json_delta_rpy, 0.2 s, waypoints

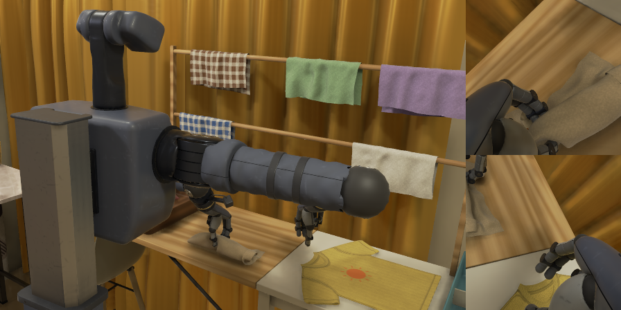R 420 -357 112, 0 0 -100, 81 58 0, 40, tips 15 19 124, 24 74 125, 6 74 125, -10 40 66, -21 39 60. L 403 -93 36, -8 1 -100, -98 17 8, 22, tips 15 -31 123, 23 -68 125, 6 -68 125, -10 -43 55, -22 -42 51. Base. Camera -715 -689 680, 86 43 -28, 46 -89 4

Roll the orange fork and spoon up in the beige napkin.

{"right": {"position": {"x": 0.3, "y": 0.2, "z": 0.0}, "thumb": {"thumb_x": 0.2, "thumb_y": -0.3, "thumb_z": 0.0}, "index": {"index_x": 0.0, "index_y": 0.1, "index_z": 0.0}, "middle": {"middle_x": 0.0, "middle_y": 0.1, "middle_z": 0.0}, "ring": {"ring_x": -0.1, "ring_y": 0.0, "ring_z": -0.5}, "little": {"little_x": 0.2, "little_y": 0.0, "little_z": 0.1}}, "left": {"position": {"x": -0.7, "y": 0.3, "z": -0.2}, "rotation": {"roll": 0.0, "pitch": 0.3, "yaw": 0.0}, "grip": 0.07, "thumb": {"thumb_x": 1.5, "thumb_y": -17.5, "thumb_z": -5.5}, "index": {"index_x": -1.1, "index_y": 10.0, "index_z": -2.2}, "middle": {"middle_x": -0.4, "middle_y": 9.2, "middle_z": -3.0}, "ring": {"ring_x": -0.1, "ring_y": -0.3, "ring_z": -0.1}, "little": {"little_x": 0.4, "little_y": 0.0, "little_z": -0.1}}}
